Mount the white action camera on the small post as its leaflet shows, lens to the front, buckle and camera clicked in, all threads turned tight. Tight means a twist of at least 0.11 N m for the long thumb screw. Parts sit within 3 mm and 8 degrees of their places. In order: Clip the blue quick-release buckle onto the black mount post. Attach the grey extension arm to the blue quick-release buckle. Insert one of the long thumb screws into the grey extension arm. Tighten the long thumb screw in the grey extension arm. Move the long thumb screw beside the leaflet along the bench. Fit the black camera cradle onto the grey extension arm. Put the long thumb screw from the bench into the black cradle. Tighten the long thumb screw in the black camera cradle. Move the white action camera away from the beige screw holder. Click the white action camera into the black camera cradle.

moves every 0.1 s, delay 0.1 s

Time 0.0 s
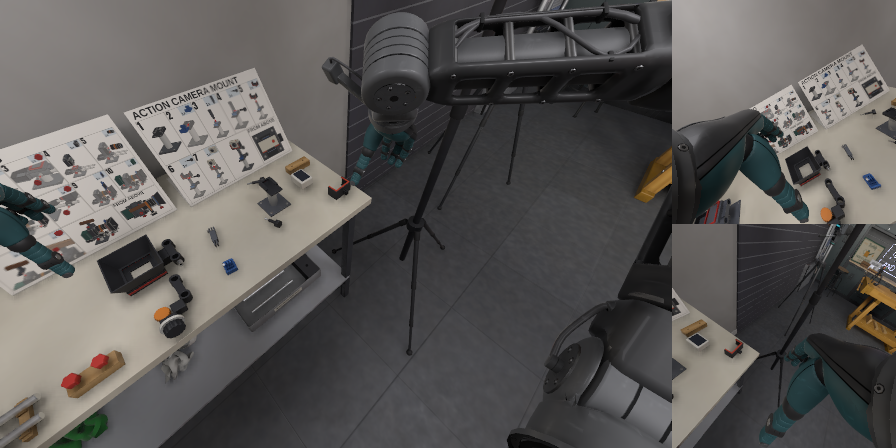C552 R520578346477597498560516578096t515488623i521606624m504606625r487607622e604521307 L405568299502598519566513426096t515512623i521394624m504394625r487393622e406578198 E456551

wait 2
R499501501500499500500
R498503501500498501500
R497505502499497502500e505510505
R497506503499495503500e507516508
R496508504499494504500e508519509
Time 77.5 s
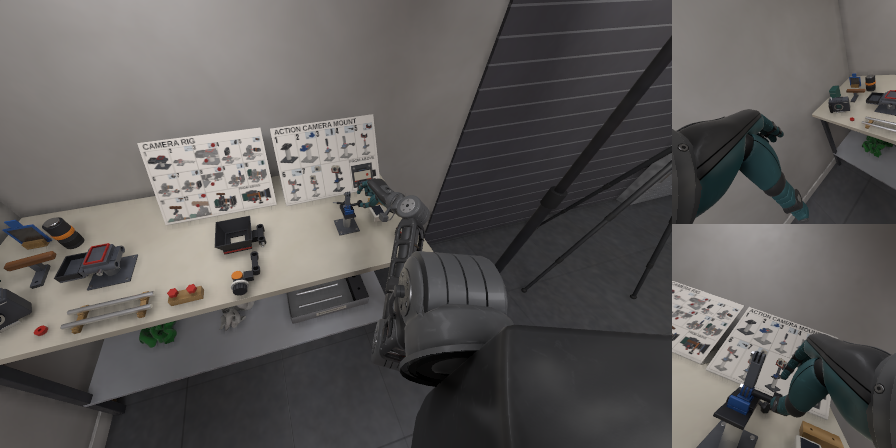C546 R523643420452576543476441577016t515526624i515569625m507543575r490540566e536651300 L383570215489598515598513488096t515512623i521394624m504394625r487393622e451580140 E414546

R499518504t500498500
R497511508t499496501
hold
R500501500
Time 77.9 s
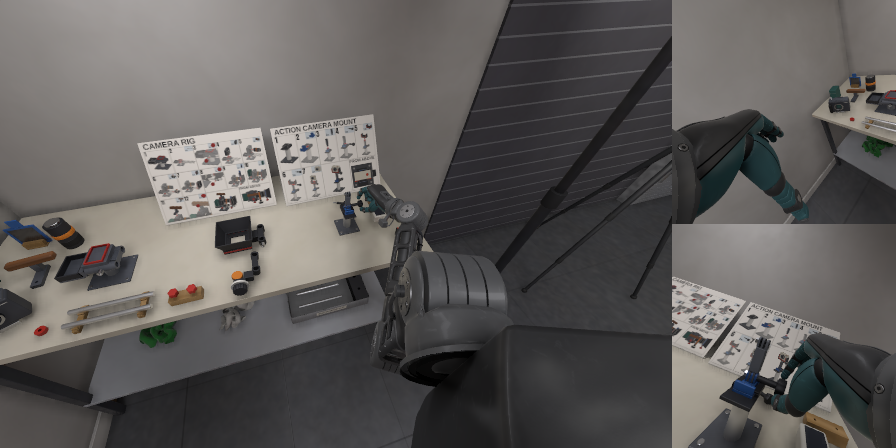C546 R523649421452576543475441577016t515526624i515569625m507543575r490540566e535651299 L383570215489598515598513488096t515512623i521394624m504394625r487393622e451580140 E414546

hold
hold
hold
R500499499
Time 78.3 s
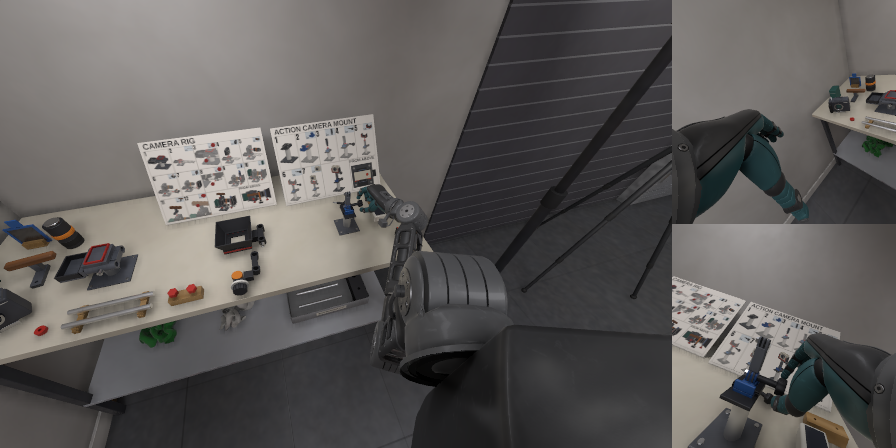C546 R523649421452576543475441577017t515525625i515569625m507543575r490540566e535651299 L383570215489598515598513488096t515512623i521394624m504394625r487393622e451580140 E414546

R501493495
R503488490
R505495485
R505507485
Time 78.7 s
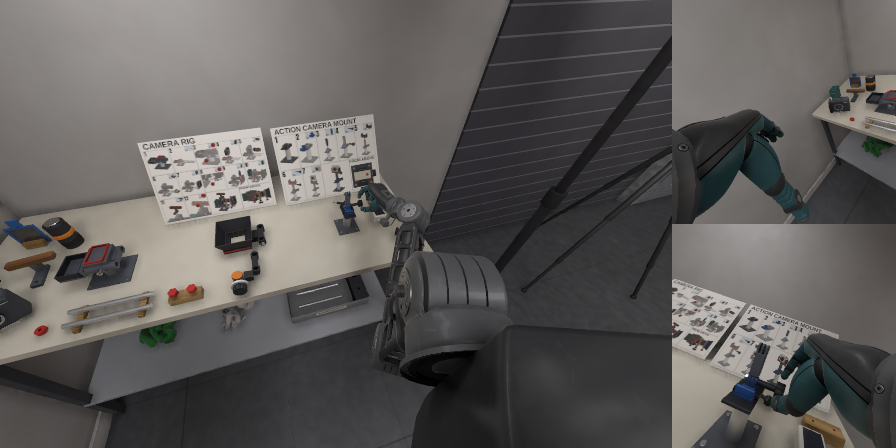C546 R523646418452576543475441577017t515525625i515569625m507543575r490540566e535651298 L383570215489598515598513488096t515512623i521394624m504394625r487393622e451580140 E414546

R502515495
R498516507
R497520512
R497524511i500494500
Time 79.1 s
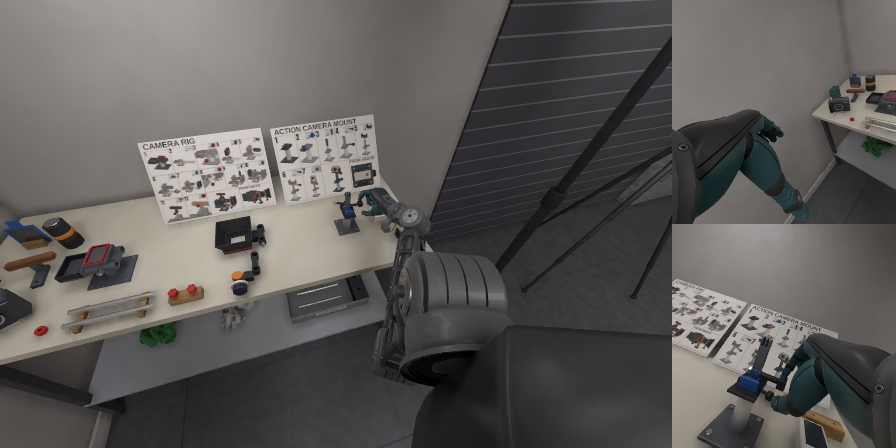C546 R524650418452576544476440576020t515525625i515575626m507543574r490540566e535651295 L383570215489598515598513488096t515512623i521394624m504394625r487393622e451580140 E414546

R496513512i500491499
R495498516i500490499e496498518
R494487520i500492499
R494484518i500499500
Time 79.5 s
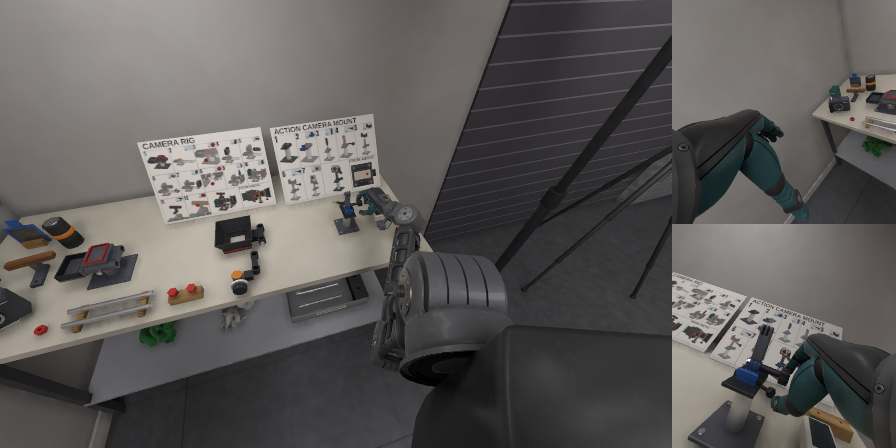C546 R522653423452576543475441577016t515525625i515567625m507543574r490540566e535651299 L383570215489598515598513488096t515512623i521394624m504394625r487393622e451580141 E414546

R498484505i500503500
R502483492
R503479489t501506499
R503479490t502510498
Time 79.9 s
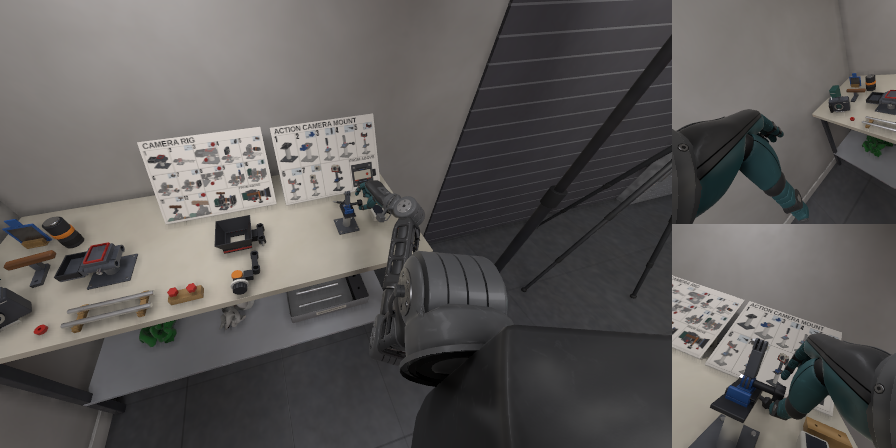C546 R521647424452577543475441577025t514516625i515569625m507543575r490540566e534650303 L383570215489598515598513488096t515512623i521394624m504394625r487393622e451580141 E414546

R504488489t502513498
R506501485t502514498
R506513481
R506517482t500499500
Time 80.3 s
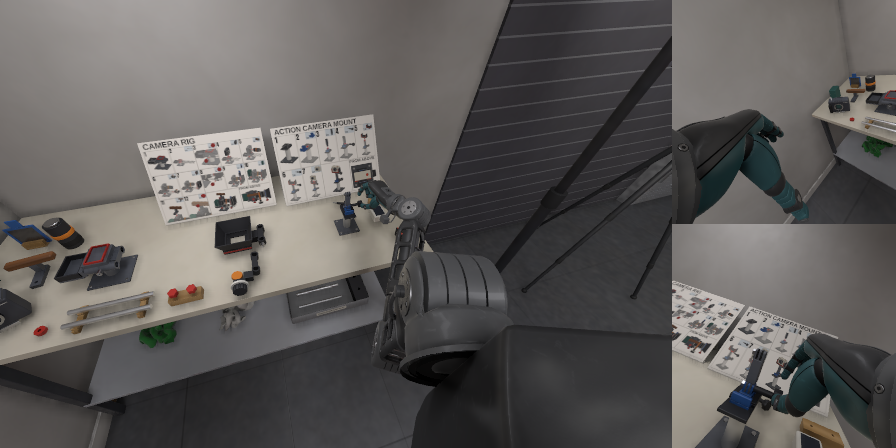C546 R523644418452576543475441577013t516528623i515569625m507543575r490540566e535651299 L383570215489598515598513488096t515512623i521394624m504394625r487393622e451580140 E414546

R501517495t499496501
R498516508t499495501e496499504
R496521512
R497524510i500494500
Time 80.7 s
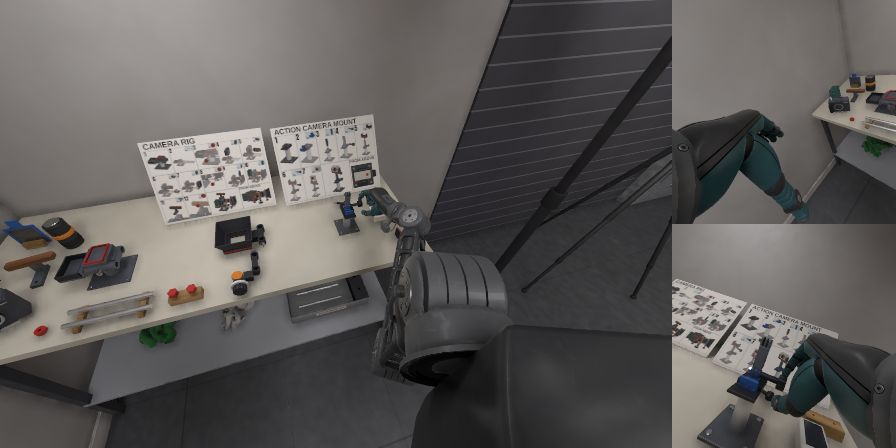C546 R524650418452576544476440576019t515525624i515575626m507543575r490540566e535651295 L383570215489598515598513488096t515512623i521394624m504394625r487393622e451580140 E414546

R496513512i500491499
R495498517i500490499
R494487520i500492499
R494484517i500500501
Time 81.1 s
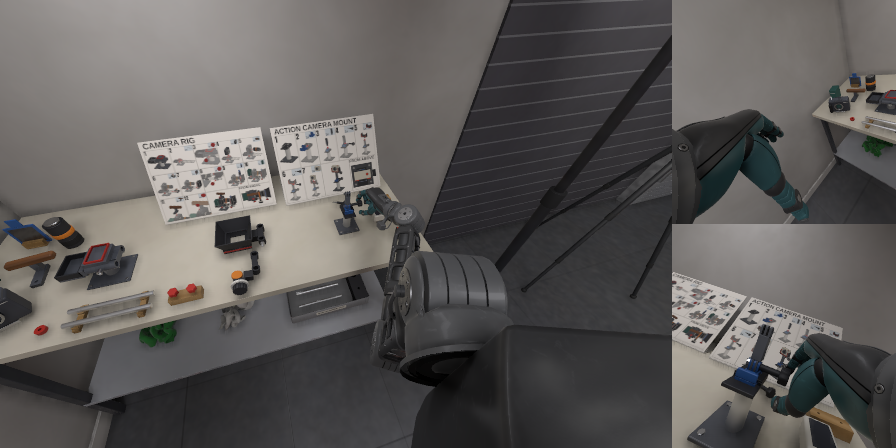C546 R522653424452576543475441577016t515524624i515567625m507543574r490540566e535651299 L383570215489598515598513488096t515512623i521394624m504394625r487393622e451580141 E414546

R498484504i500503500
R502483492i500503500
R504479489t502507500e499501496
R503479491t502510499
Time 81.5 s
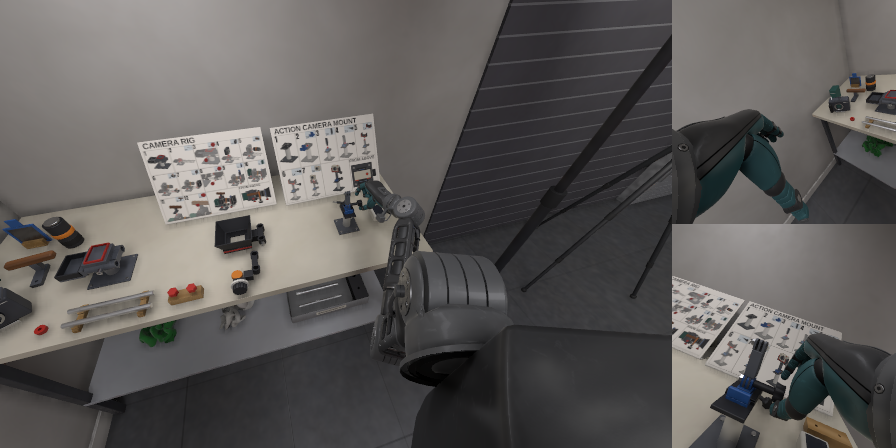C546 R521647424452577543475441577025t513516625i515569625m507543575r490540566e535650303 L383570215489598515598513488096t515512623i521394624m504394625r487393622e451580141 E414546

R504488489t503513498
R505502484t502514498
R506514480
R505517482t500499500
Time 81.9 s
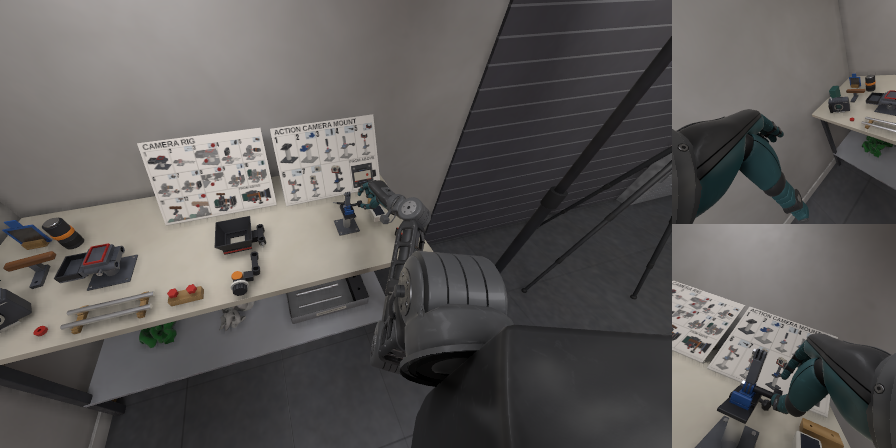C546 R523644418452576543475441577013t516528624i515569625m507543575r490540566e535651299 L383570215489598515598513488096t515512623i521394624m504394625r487393622e451580140 E414546

R502517495t499496501
R498516509
R497521513
R497525511
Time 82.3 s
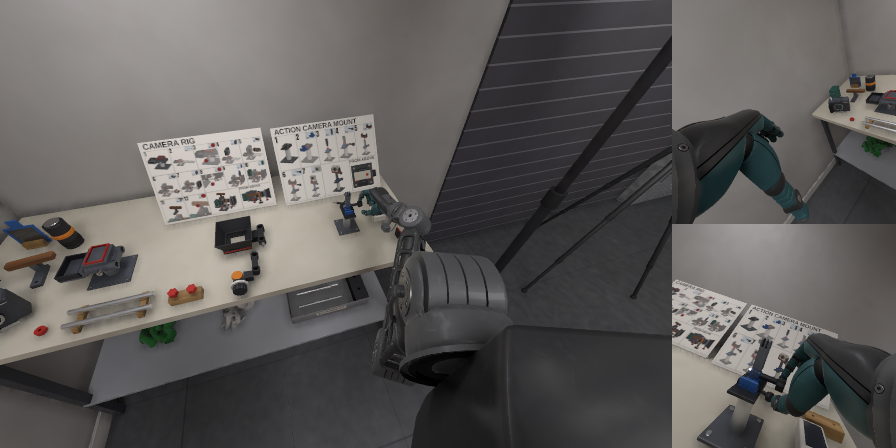C546 R524649418452575544476440576017t515525624i515572625m507543575r490540566e535651295 L383570215489598515598513488096t515512623i521394624m504394625r487393622e451580140 E414546

R495517512i500494500
R494500516i501491500e496497518
R494488520
R494483518i500499500
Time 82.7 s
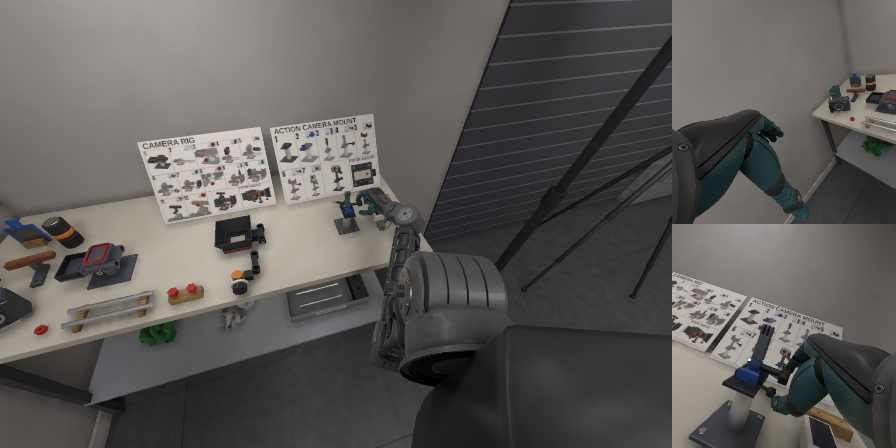C546 R522653423452576543475441577016t515525625i515568626m507543574r490540566e534651299 L383570215489598515598513488096t515512623i521394624m504394625r487393622e451580141 E414546

R498484505i500501500
R502483493
R504479489i500501500
R504478490t502509499
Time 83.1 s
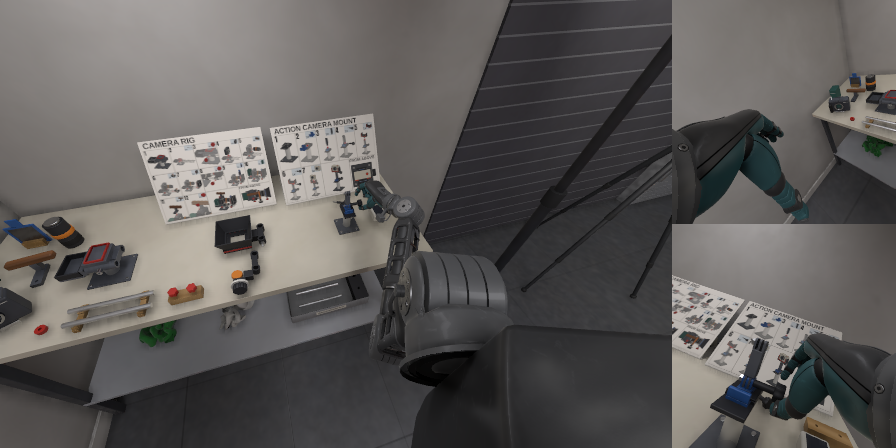C546 R521648424452577543475441577025t513516625i515568626m507543575r490540566e534650303 L383570215489598515598513488096t515512623i521394624m504394625r487393622e451580141 E414546

R505488488t503513498
R505502484t503514498
R506515480
R505518482t500499500e497502482
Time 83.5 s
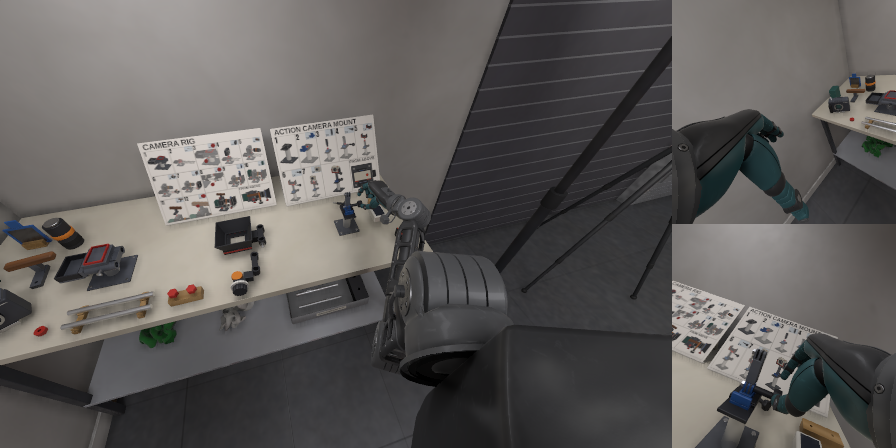C546 R523644418452576543475441577013t516528624i515569626m507543575r490540566e535651299 L383570215489598515598513488096t515512623i521394624m504394625r487393622e451580140 E414546

R502517496t499496501
R498516509
R496521513
R496526511i499499500
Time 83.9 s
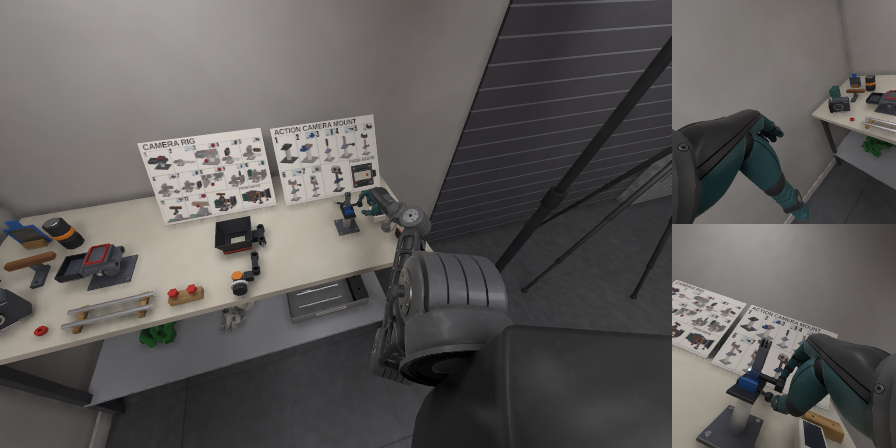C546 R524648417452575544476440576016t515525624i516570625m507543575r490540566e535651295 L383570215489598515598513488096t515512623i521394624m504394625r487393622e451580140 E414546

R494522513
R494502517i499493499
R494488520i500495499
R495484518i500499500
